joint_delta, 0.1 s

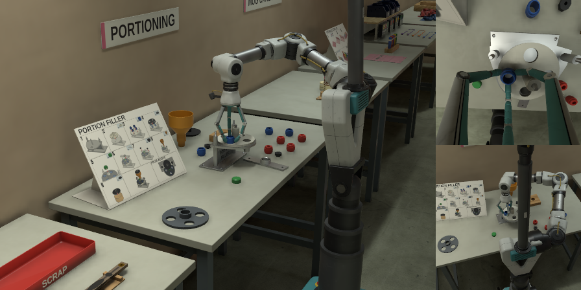R joints 113 28 -106 97 -74 82 0, 499 -24 120, 0 0 -100, -42 -91 0, 32, tips 0 -23 198, 19 12 198, -19 10 199. Torso joints 298. Base. Camera -580 1940 900, 47 -81 -34, -87 -50 0

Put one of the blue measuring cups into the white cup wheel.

R499500500500499500500491t500501500i498498500m502499500
